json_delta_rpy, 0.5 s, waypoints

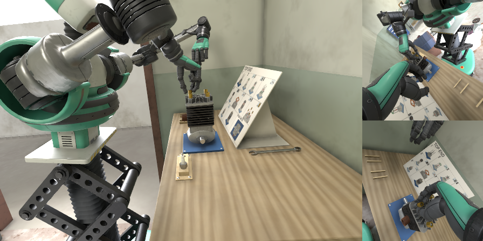R 386 129 215, 0 0 -100, 83 56 0, 20, tips 14 30 125, 24 64 126, 6 64 125, -10 40 66, -21 39 59. L 442 345 282, 0 -1 -100, 34 94 -1, 20, tips 15 -30 124, 24 -65 126, 7 -64 125, -10 -40 66, -21 -39 59. Base. Camera 374 -680 347, -4 95 -30, 100 1 -9

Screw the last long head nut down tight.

{"right": {"position": {"x": 3.5, "y": -1.4, "z": -1.8}, "rotation": {"roll": 0.1, "pitch": -0.5, "yaw": 59.0}, "thumb": {"thumb_x": 0.2, "thumb_y": 0.1, "thumb_z": 0.0}, "index": {"index_x": 0.0, "index_y": -0.1, "index_z": 0.0}, "middle": {"middle_x": -0.1, "middle_y": 0.2, "middle_z": 0.5}, "ring": {"ring_x": -0.8, "ring_y": 0.8, "ring_z": -0.6}, "little": {"little_x": -0.5, "little_y": -0.1, "little_z": -0.5}}, "left": {"position": {"x": 0.3, "y": -0.3, "z": 0.5}, "thumb": {"thumb_x": -0.2, "thumb_y": 0.0, "thumb_z": 0.5}, "index": {"index_x": 0.6, "index_y": -0.2, "index_z": -0.1}, "middle": {"middle_x": 0.0, "middle_y": -0.1, "middle_z": 0.0}, "ring": {"ring_x": 0.0, "ring_y": 0.0, "ring_z": 0.1}, "little": {"little_x": 0.4, "little_y": 0.0, "little_z": -0.8}}, "base": {"forward": 0.0, "left": -0.2, "turn_left": 0.0}}
